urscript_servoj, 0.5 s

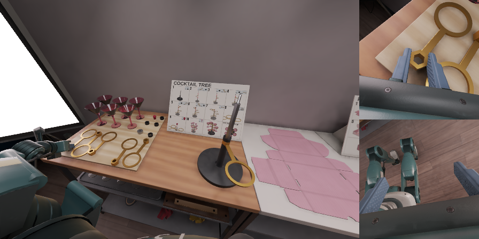R joints 144 72 -96 139 -43 106 -107, 215 -250 306, 0 0 -100, 0 -100 0, 110. L joints 102 123 -123 93 -130 24 40, 254 745 29, 55 51 -66, 68 -73 0, 27. Torso joints 330. Base. Head 25 34. Camera 109 38 496, 75 35 -56, 43 -90 0
servoj([2.5155, 1.2566, -1.6717, 2.4238, -0.7581, 1.8508, -1.8687]) # right
rq_move(0) # right
servoj([1.7887, 2.1500, -2.1427, 1.6264, -2.2689, 0.4266, 0.7067]) # left
rq_move(192) # left
set_torso([0.330])
set_base([0.000, 0.000, 0.0000])
set_head([0.4398, 0.5999])

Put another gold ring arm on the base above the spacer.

servoj([2.5176, 1.2553, -1.6702, 2.4200, -0.7549, 1.8538, -1.8693]) # right
servoj([1.6041, 2.1877, -1.8880, 1.7582, -2.0522, 0.5009, 0.5349]) # left
rq_move(254) # left
set_torso([0.329])
set_base([0.000, 0.000, 0.0001])
